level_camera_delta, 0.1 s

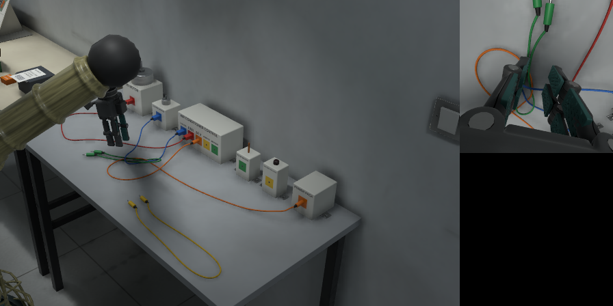R -343 932 1585, 13 99 -5, 34 0 94, 31. Base. Camera 1005, 1 53 85, 100 -2 0

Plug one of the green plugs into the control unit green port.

R498501499500502500500
